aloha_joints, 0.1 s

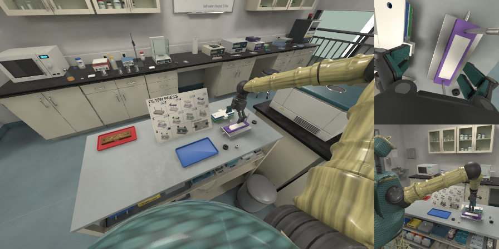R joints 134 54 20 98 -67 -58 -79, 714 -514 97, -1 0 -100, -98 -18 1, 111. Torso joints 685. Base. Head -14 44. Camera 129 -20 687, 70 -17 -69, -24 -97 0
[2.330, 0.950, 0.356, 1.710, -1.162, -1.014, -1.380, 1.00, 0.685, 0.000, 0.000, 0.000, -0.241, 0.768]

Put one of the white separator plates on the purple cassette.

[2.246, 0.873, 0.429, 1.586, -1.091, -1.028, -1.435, 1.00, 0.683, 0.000, 0.000, 0.000, -0.241, 0.768]
